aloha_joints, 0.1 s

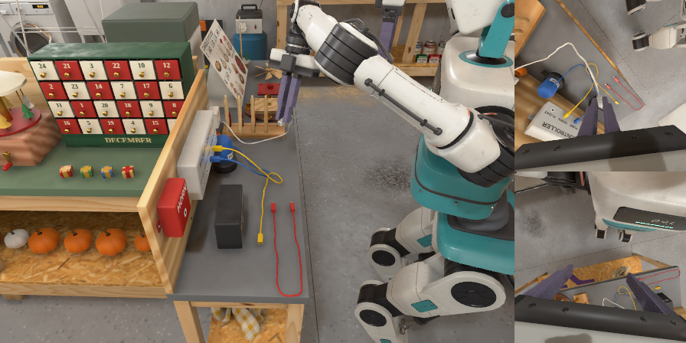R joints 151 33 -102 109 -36 97 -107, 283 -116 368, 0 0 -100, 0 100 0, 128. L joints 120 7 -106 74 -71 102 -41, 493 82 244, 7 33 -94, -97 23 0, 12. Torso joints 297. Base. Camera 224 845 696, 33 -71 -62, -92 -40 -2
[2.093, 0.113, -1.851, 1.297, -1.237, 1.789, -0.722, 0.09, 2.628, 0.585, -1.773, 1.894, -0.620, 1.692, -1.864, 1.00, 0.297, 0.000, 0.000, 0.000]

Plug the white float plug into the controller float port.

[2.080, 0.118, -1.842, 1.269, -1.294, 1.763, -0.904, 0.00, 2.628, 0.585, -1.773, 1.894, -0.620, 1.692, -1.864, 1.00, 0.297, 0.000, 0.000, 0.000]
